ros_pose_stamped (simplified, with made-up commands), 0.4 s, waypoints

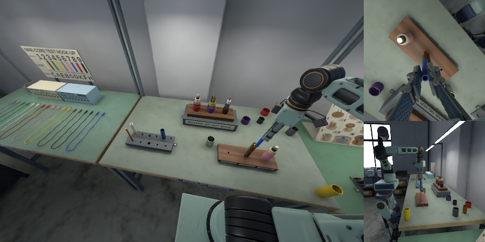R 379 -179 1102, 1 0 -100, -86 50 0, 14. Base. Head 10 48. Camera -3 149 1554, 66 12 -74, 17 -98 0
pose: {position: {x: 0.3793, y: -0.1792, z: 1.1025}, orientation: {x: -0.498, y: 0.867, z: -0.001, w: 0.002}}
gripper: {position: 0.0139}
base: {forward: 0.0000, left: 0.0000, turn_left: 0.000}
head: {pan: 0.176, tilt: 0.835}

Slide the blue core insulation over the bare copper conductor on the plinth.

pose: {position: {x: 0.3793, y: -0.1792, z: 1.0425}, orientation: {x: -0.499, y: 0.867, z: -0.001, w: 0.003}}
gripper: {position: 0.0078}
head: {pan: 0.178, tilt: 0.834}
